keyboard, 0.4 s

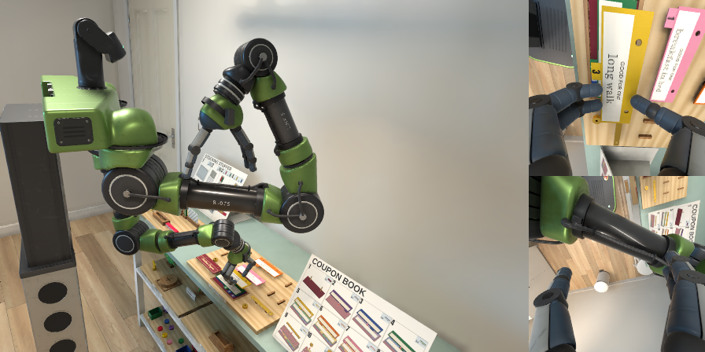R -78 257 715, 0 100 0, 86 0 51, 126, tips 0 -75 146, 12 74 147, -12 74 147. L -43 838 1103, 1 100 1, 77 -2 64, 34, tips 0 26 129, 12 -26 130, -12 -26 130. Base. Camera 1707, 2 35 93, 100 -6 0

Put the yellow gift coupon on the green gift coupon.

L> a9 f8 w3 x15
